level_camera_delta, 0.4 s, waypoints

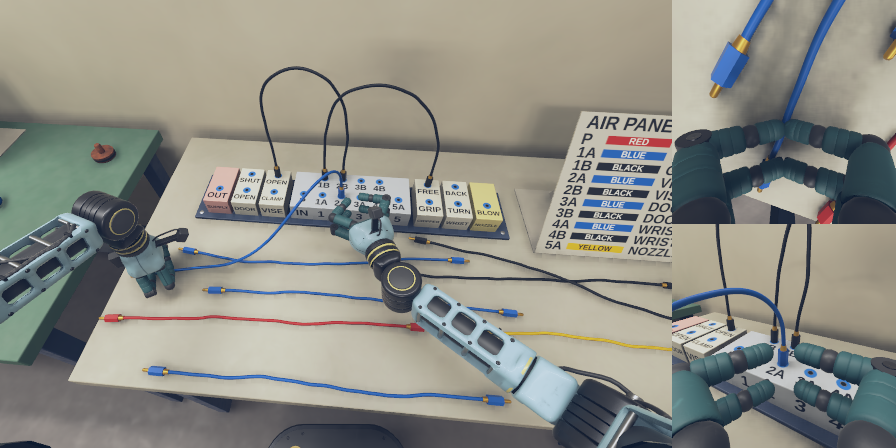R 34 534 442, -34 8 94, 94 -4 35, 15, tips 19 -16 109, 19 16 109, -19 16 109, -19 -16 109. L -366 644 319, 0 100 0, 42 0 -91, 0, tips 19 7 109, 19 -7 108, -19 -5 107, -19 5 106. Base. Head 0 54. Camera 643, 0 81 58, 100 0 0

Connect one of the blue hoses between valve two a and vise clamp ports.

R500500500500500500501t500500500i500500500m500500500r500500500 L499498500500500500509t500508499i500492500m500490502r500510502 B500500500
